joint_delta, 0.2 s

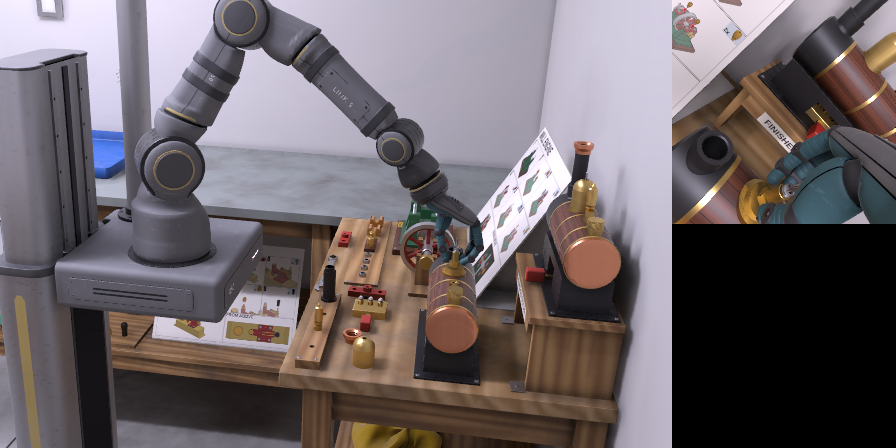R joints -29 22 -29 111 26 14 -17, 540 30 154, -1 -1 -100, 100 -2 -1, 16, tips 12 25 104, 20 53 105, 5 54 105. Torso joints 584. Base. Camera 505 -1173 636, -13 93 -34, 99 15 4

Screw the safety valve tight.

R800501760459707602001501t500500500i500500500m500500500 B500500500
